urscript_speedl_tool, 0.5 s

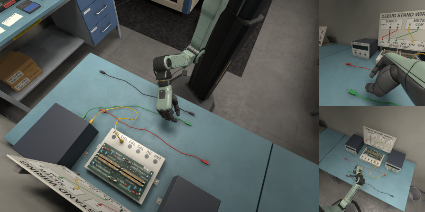R 114 736 301, 48 81 -34, -39 -15 -91, 10, tips 20 35 149, 21 77 150, 8 52 89, -13 48 79. Base. Camera 816, 4 90 44, 100 -4 0

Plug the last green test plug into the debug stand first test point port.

speedl(in_tool([0.015, -0.051, 0.076, -0.05, 0.42, 0.32]), a=5)
rq_move(233)
set_thumb([0.000, 0.000, 0.000])
set_index([0.000, 0.000, 0.000])
set_middle([0.000, 0.000, 0.000])
set_ring([0.000, 0.000, 0.000])
set_base([0.000, 0.000, 0.000])
